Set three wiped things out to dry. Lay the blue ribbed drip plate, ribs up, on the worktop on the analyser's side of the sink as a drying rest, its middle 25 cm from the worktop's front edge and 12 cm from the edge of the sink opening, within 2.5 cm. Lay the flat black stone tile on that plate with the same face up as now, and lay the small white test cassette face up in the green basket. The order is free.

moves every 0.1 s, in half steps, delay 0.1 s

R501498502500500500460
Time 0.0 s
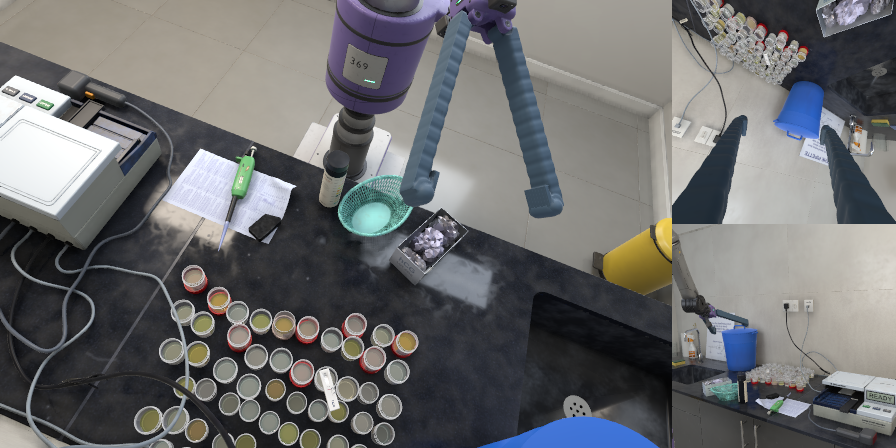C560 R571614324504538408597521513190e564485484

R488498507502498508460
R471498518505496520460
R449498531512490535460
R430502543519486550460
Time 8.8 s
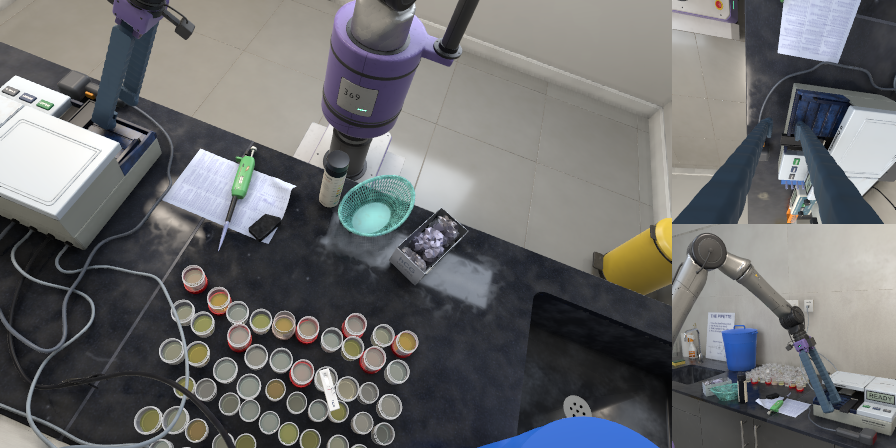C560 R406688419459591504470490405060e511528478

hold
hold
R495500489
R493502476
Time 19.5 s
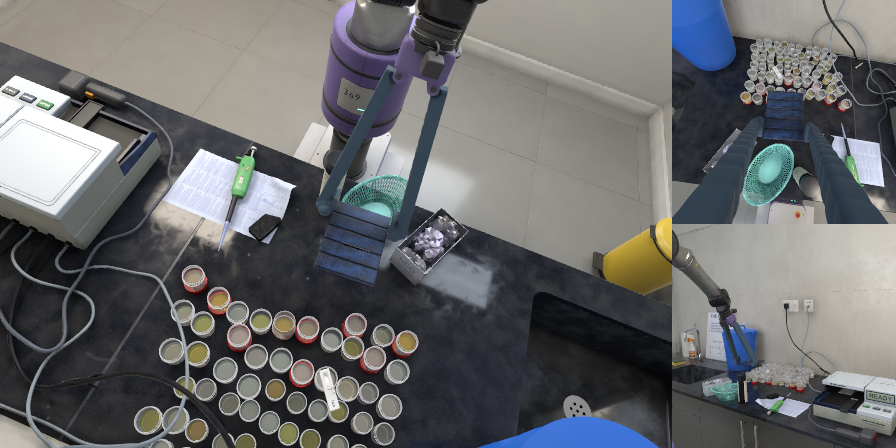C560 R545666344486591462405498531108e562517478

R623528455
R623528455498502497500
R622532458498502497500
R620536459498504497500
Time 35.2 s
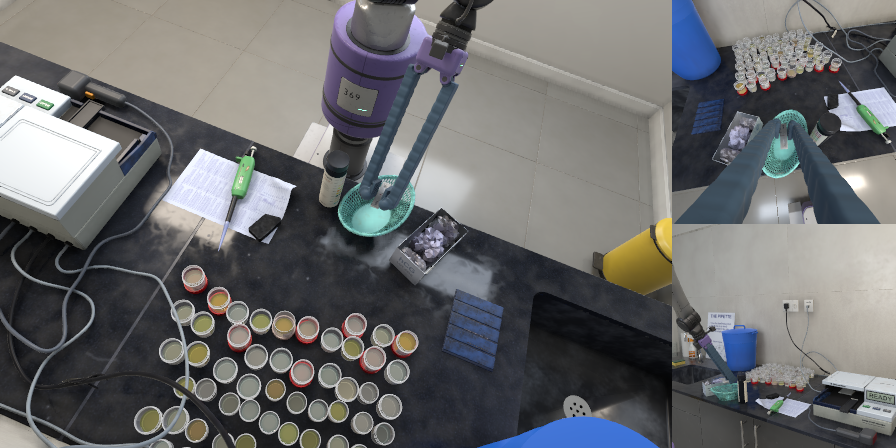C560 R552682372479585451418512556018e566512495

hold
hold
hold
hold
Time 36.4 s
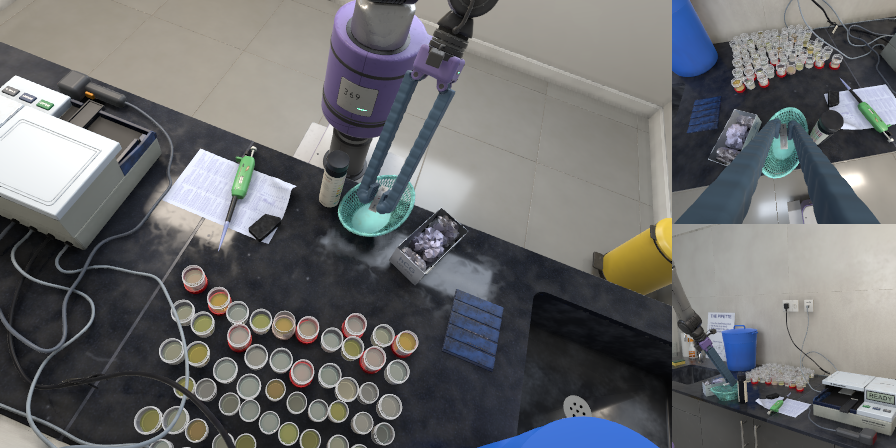C560 R551689371479585452418512557018e566514487

R498548501
R500540500499498498500
R500528500
R501518502
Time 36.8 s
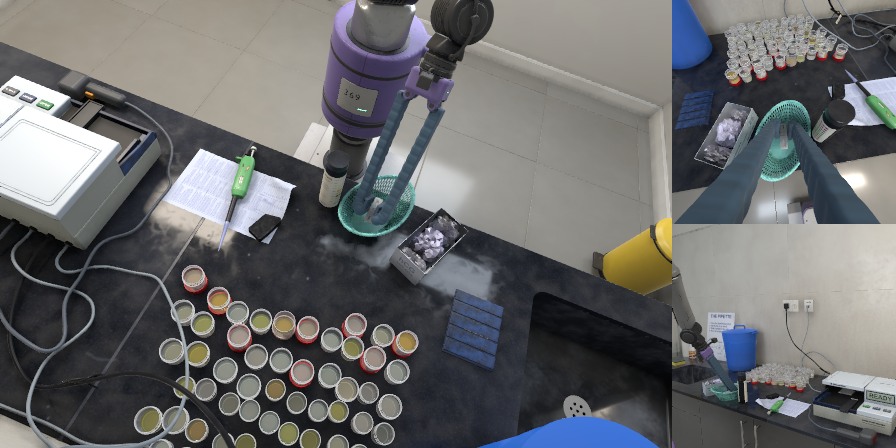C560 R551698371479585452418512556018e567517480

R502512499
R500506500
R499500503500500500505
R499498503
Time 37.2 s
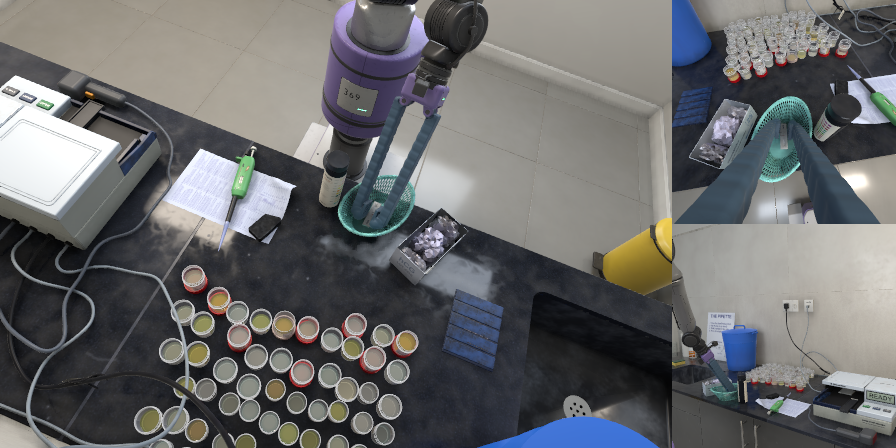C560 R551702371480585452418512556018e567518476

hold
hold
hold
hold
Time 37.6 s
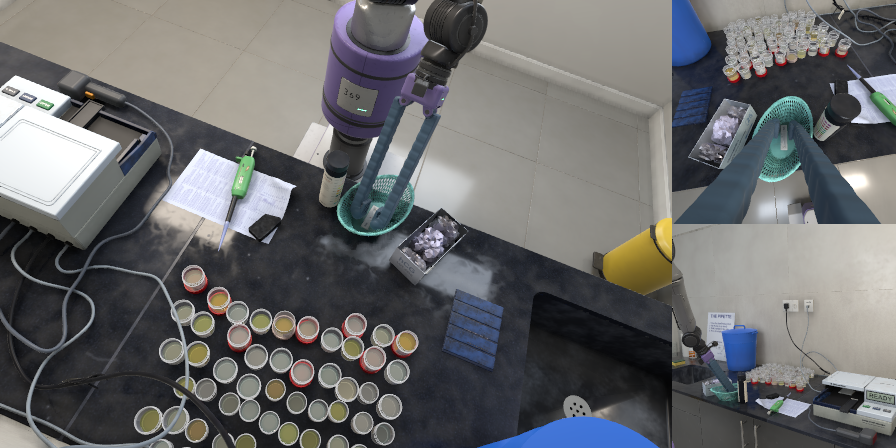C560 R551702371480585452418512556023e567518476

R500476500500502500496
R498454501
R498440501
R498440497
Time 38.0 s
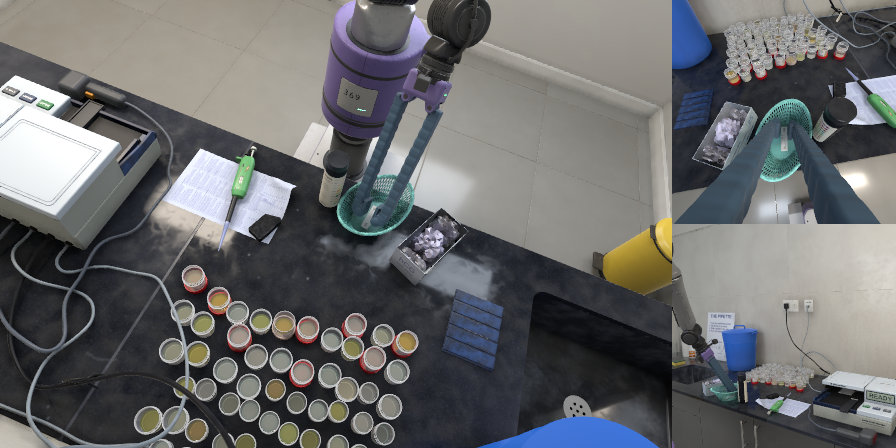C560 R551698371479585452419512557019e566516481

R498440497
R488446488501500502500
R473454475504500502500
R462462462506500501500
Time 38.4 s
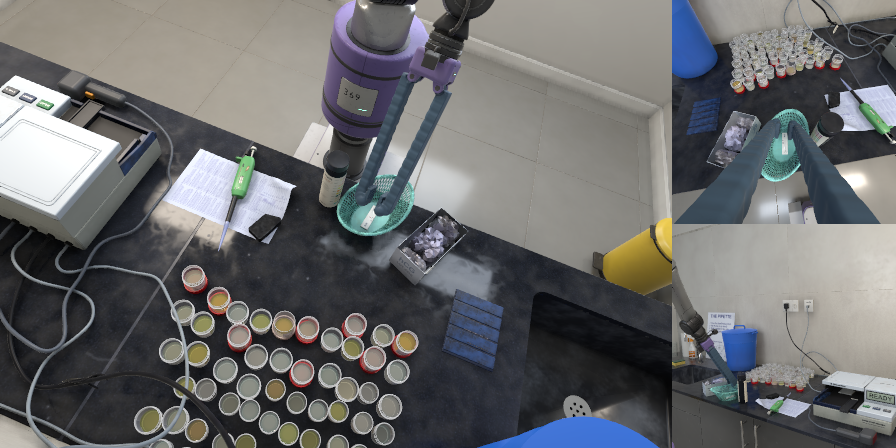C560 R549684369479585452418512557019e564513491

R452468457506500501500
R429486450506500501500
R410506445507502503540
R403520461507502503500
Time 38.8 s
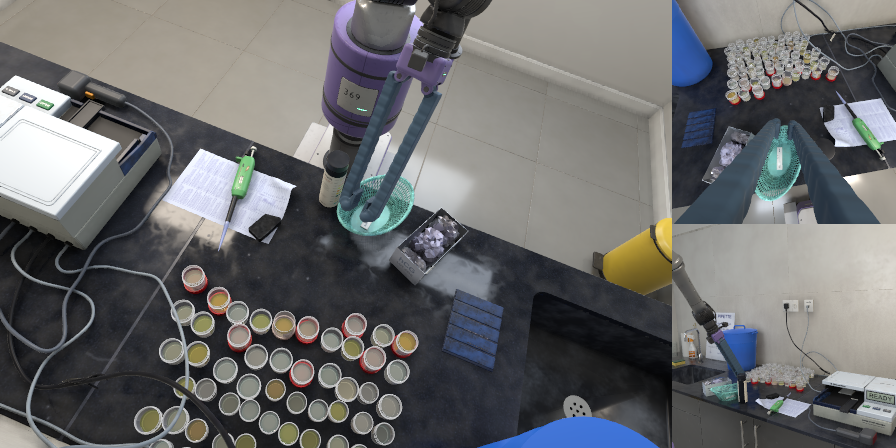C560 R539679360479587456418510557019e561514487

R412524486505502504500
R414528509505502504500
R416534516505500504500
R416536519505500504500
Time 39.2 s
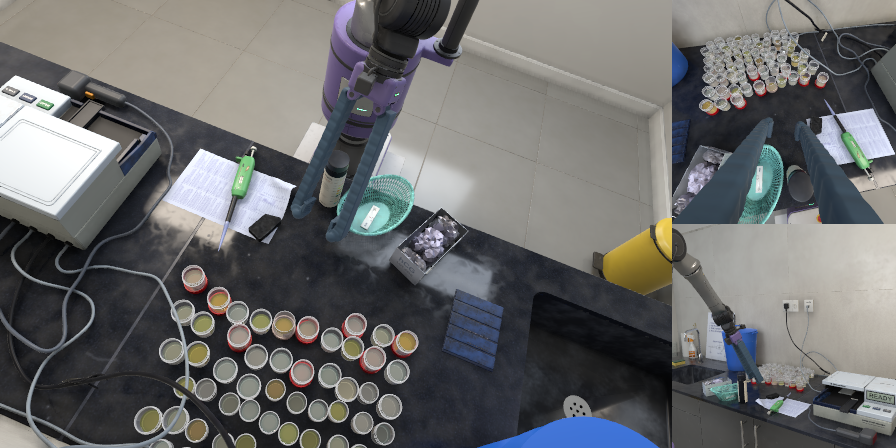C560 R516687356479590462419506558059e551519475

R418534523505502504500
R419534522505502504500
R424530518505502504500
R441522515505502504500
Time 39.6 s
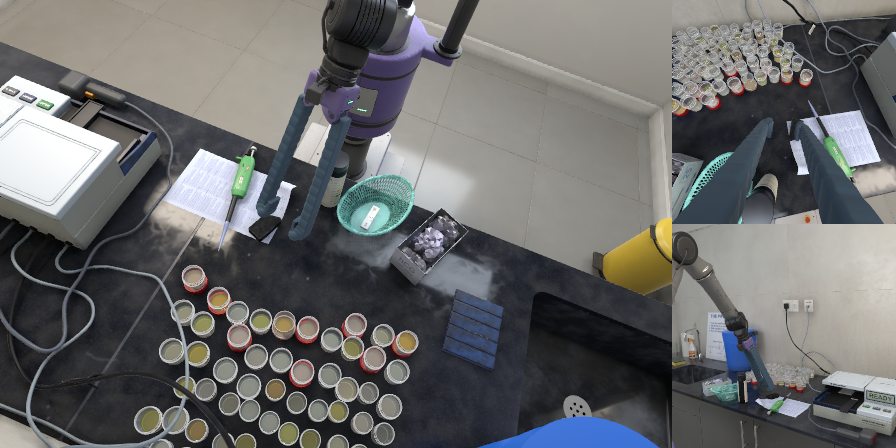C560 R500694359478591465419503558059e545521471

R461514510
R483504506502502503500
hold
hold
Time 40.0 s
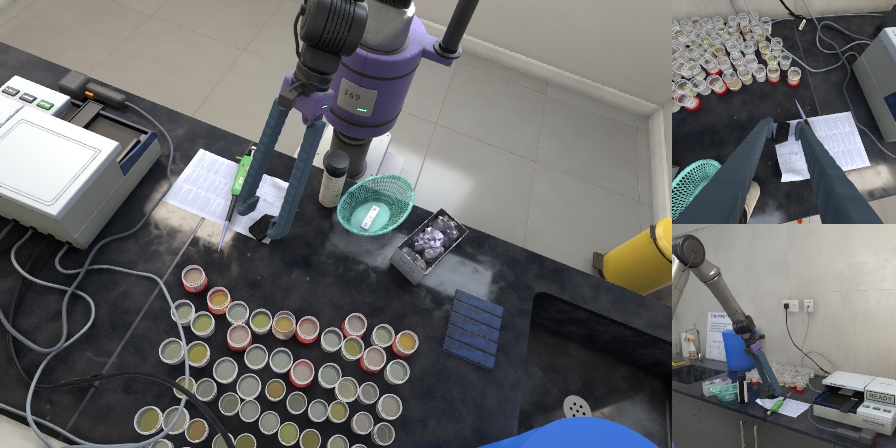C560 R491698362477591467419501559059e540523468

hold
hold
R498510497500500500496
R497524495
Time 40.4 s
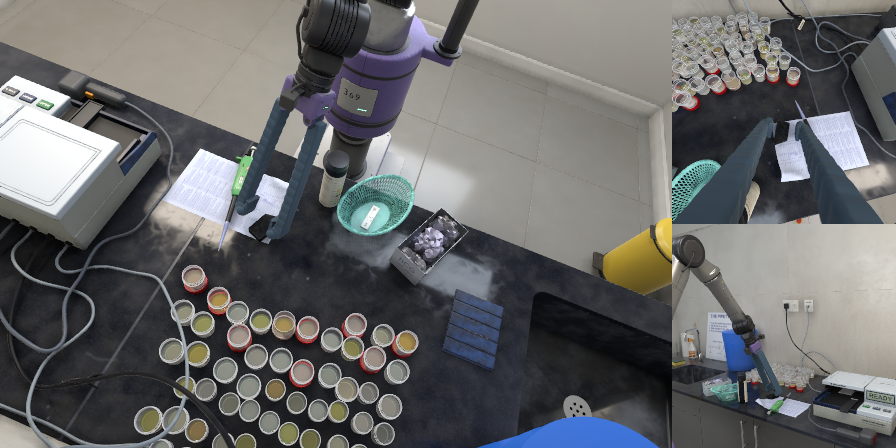C560 R491698362476591467420500559059e541523467

R499528494
R500518500
R501508502
hold
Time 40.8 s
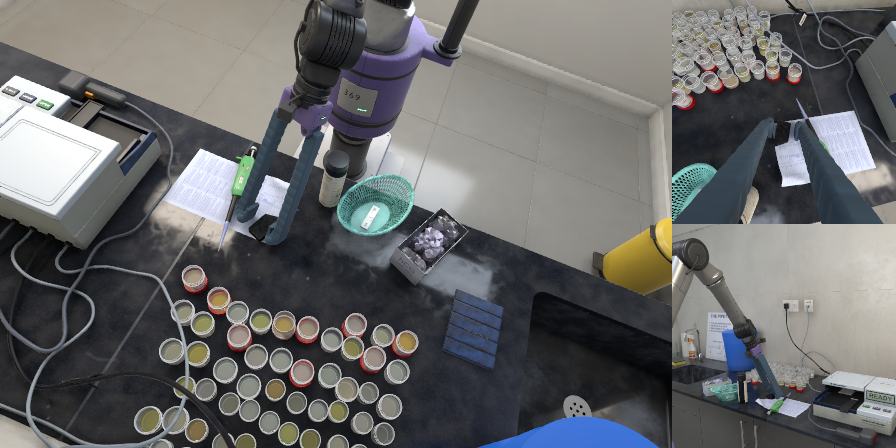C560 R491704361476591468420500559055e539526463

hold
R501494502500500500472
hold
hold
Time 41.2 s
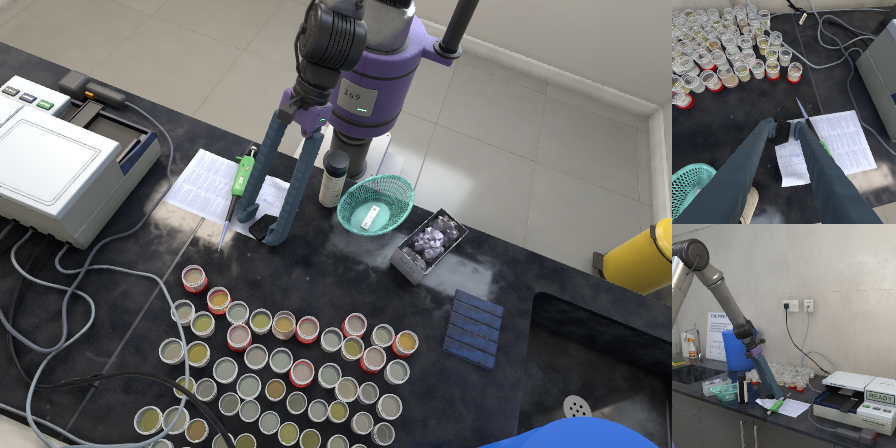C560 R491704361476591468420500559040e539526463

hold
hold
hold
R504482500
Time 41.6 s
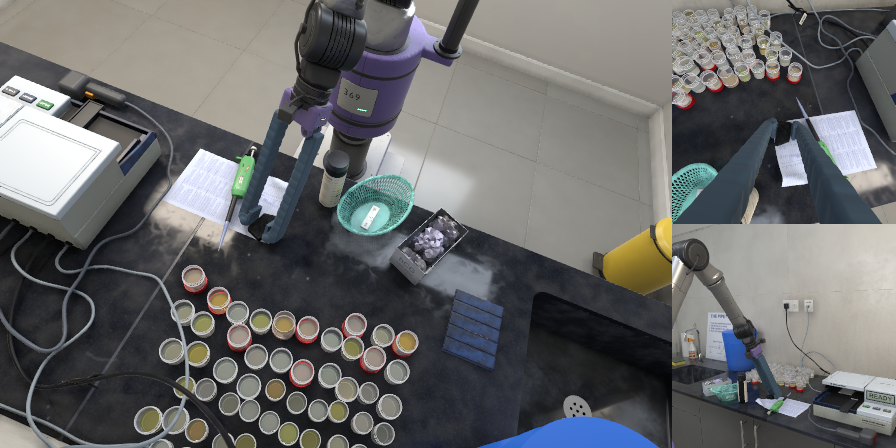C560 R491704361476591468420500559038e539526463

R509462495
R522436486
R538420479
R562416467500498500500
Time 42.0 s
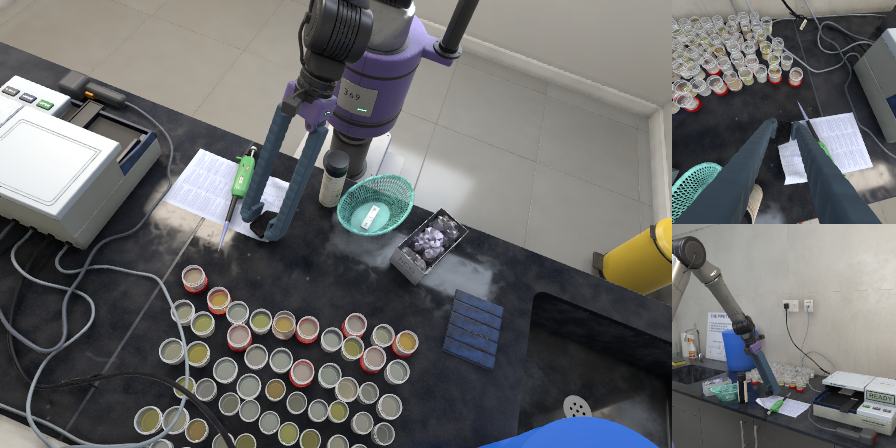C560 R494695358476591468420500559038e544523468

R586428456
R603458450
R615482446497496499500
R618494444
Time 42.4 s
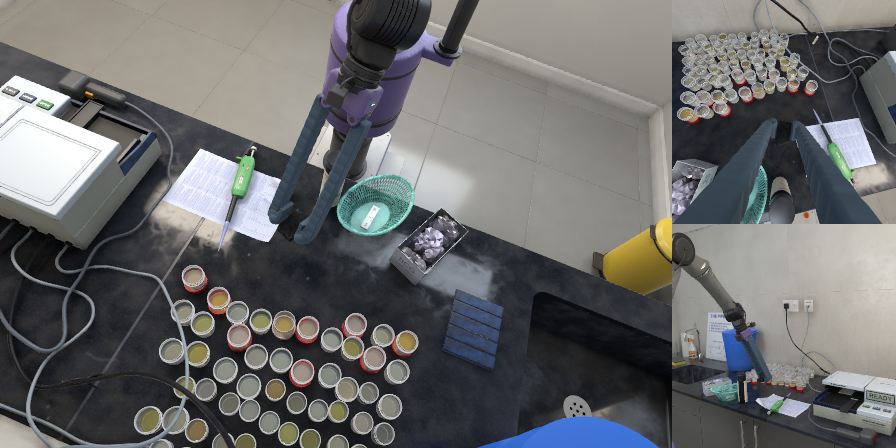C560 R514683348475591468419498559038e554522467

R619494445498496497500
R620494447
R620496447498496497500
R619496445498496497500
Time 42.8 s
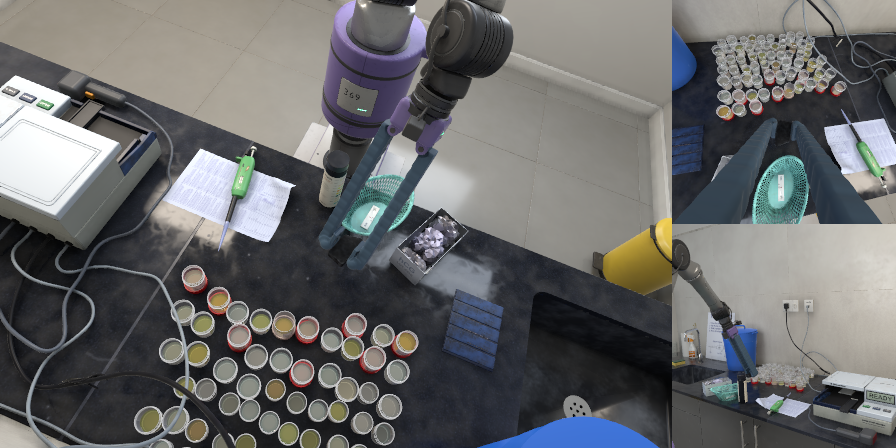C560 R540682336475591468418498558038e565526459

R617496446498496497500
R617496446498496497500
R618500448498496497500
R614510453
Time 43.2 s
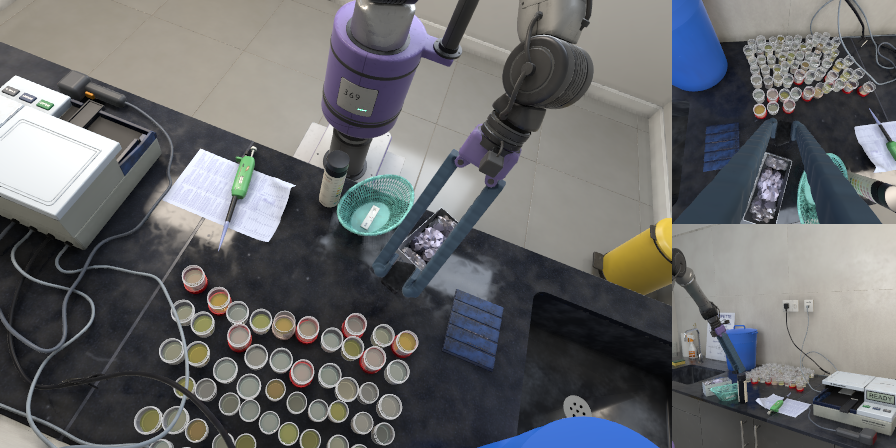C560 R563682325476591467417498556038e573531452

R608520457
R603532465
R595542472496496498500
R589548476
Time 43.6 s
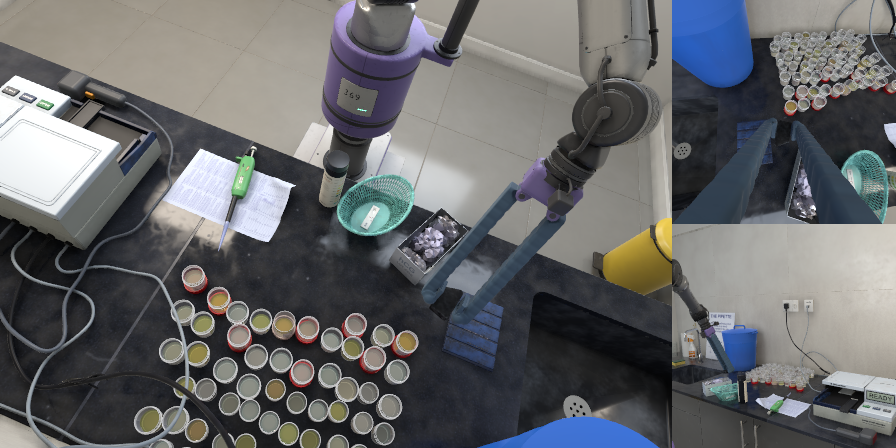C560 R589688315476592467417499556038e588542440

R579546479
R559540485
R540532492
R520522497
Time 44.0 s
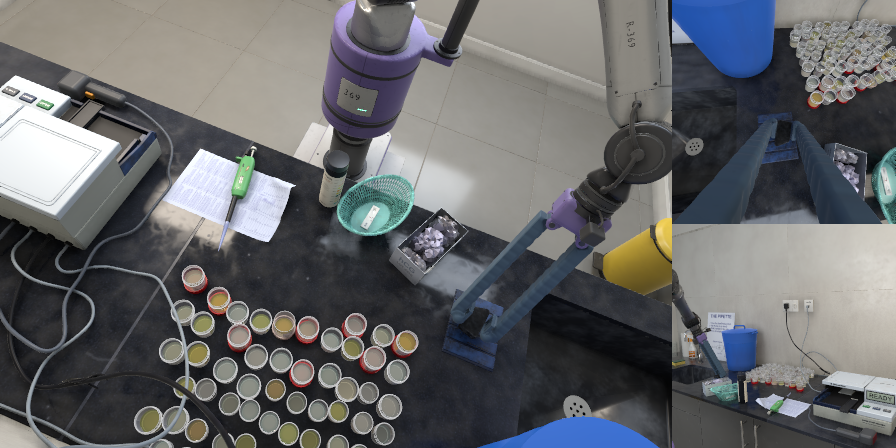C560 R605699310477591466416499555038e596549434

R506518501
R498512501
R498502501500500500517
hold
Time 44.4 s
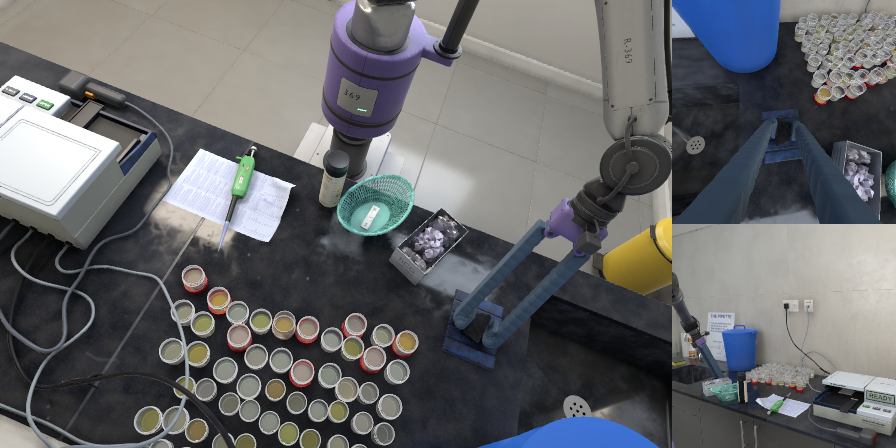C560 R606703310478591466416500554038e597550433

hold
hold
hold
hold
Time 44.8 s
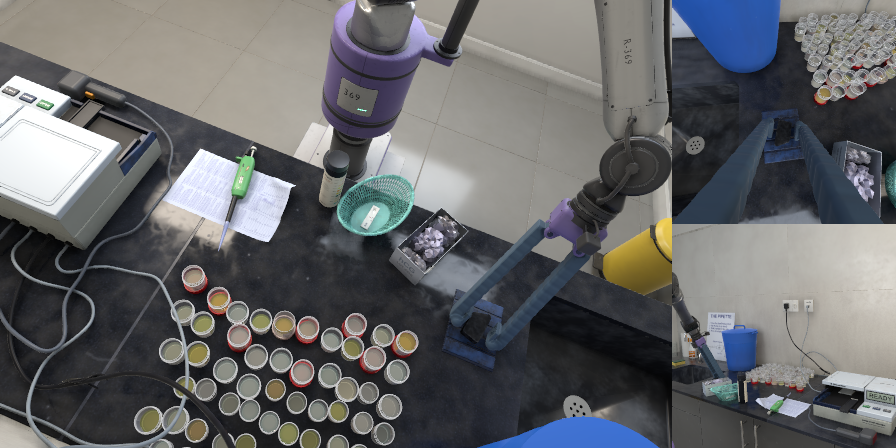C560 R606703310478591466416500555055e597551433

R502476503
R504452507
R507428515
R512416519
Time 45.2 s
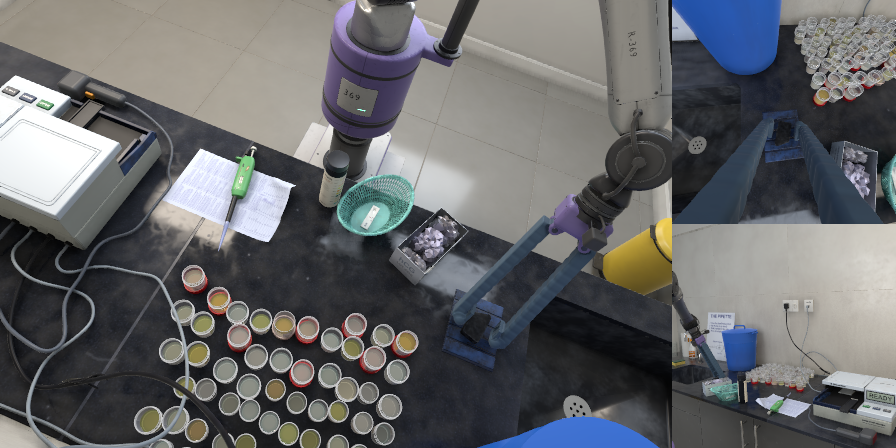C560 R606698310478591466416500554055e596549435

R514410522
R514414522
R510434517
R507454512
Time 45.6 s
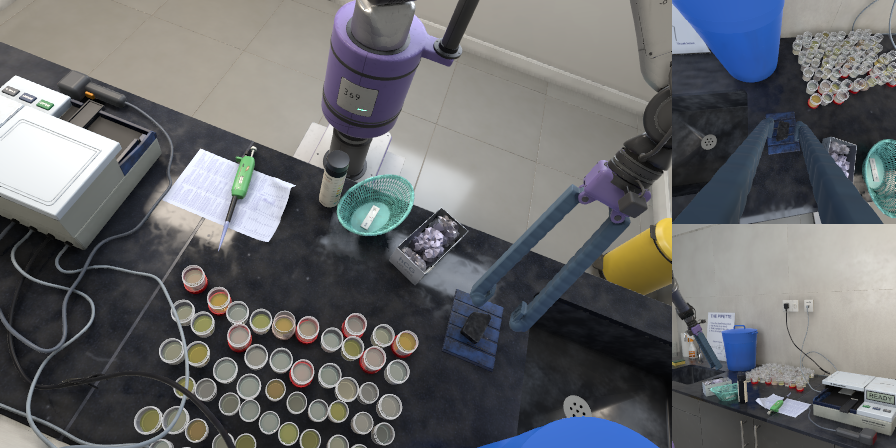C560 R609680315478591465416500554055e595541444

R503478505
hold
hold
hold
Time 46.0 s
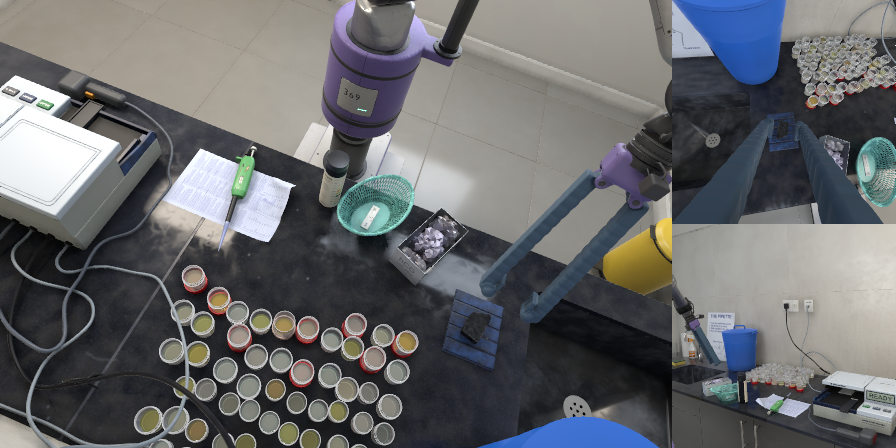C560 R610674316478591466416500554055e595539446

hold
hold
hold
hold
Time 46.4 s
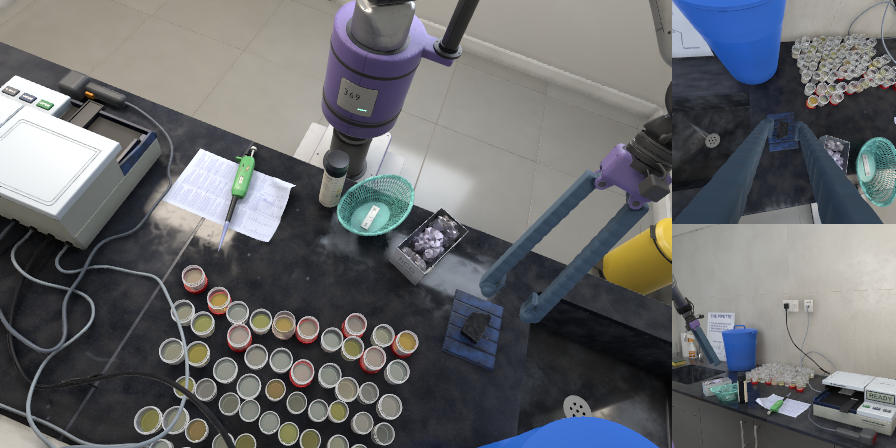C560 R610674316478591466416500554055e595539446

hold
hold
hold
hold
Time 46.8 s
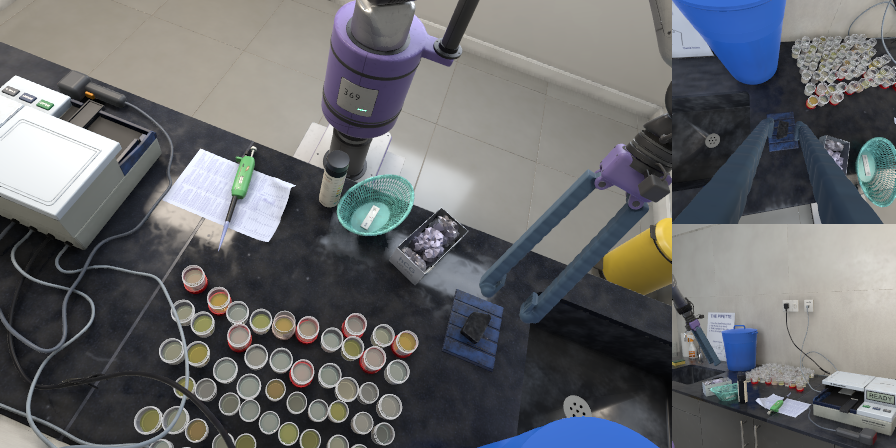C560 R610674316478591466416500554055e595539446

hold
hold
hold
hold
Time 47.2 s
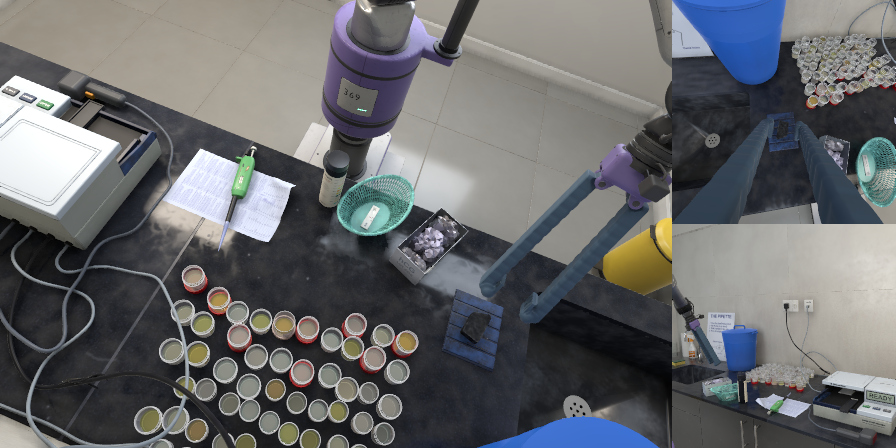C560 R610674316478591466416500554055e595539446

hold
hold
hold
hold
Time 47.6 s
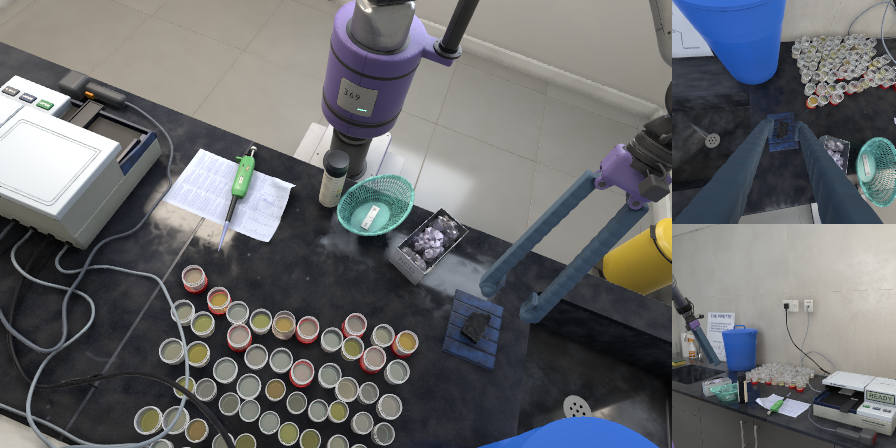C560 R610674316478591466416500554055e595539446

done
